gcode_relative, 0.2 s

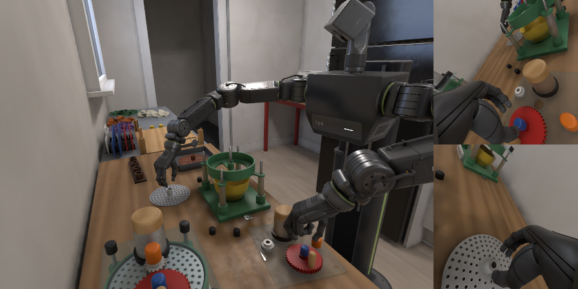R 674 -273 59, 1 -1 -100, 89 46 0, 32, tips 13 17 104, 20 62 105, 6 62 105, -8 34 55, -18 33 50. L 528 217 89, 0 0 -100, -67 74 0, 30, tips 12 -18 104, 20 -61 105, 5 -61 105, -8 -34 55, -18 -33 50. Base. Camera 917 503 480, -48 -81 -34, -85 52 -5

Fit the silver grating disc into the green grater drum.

T1 G91 G1 X-0.1 Y-0.1 Z-15.2 A0.0 B0.0 C0.0 S31.7
T2 G91 G1 X0.0 Y0.0 Z0.0 A0.0 B0.0 C0.0 S30.1
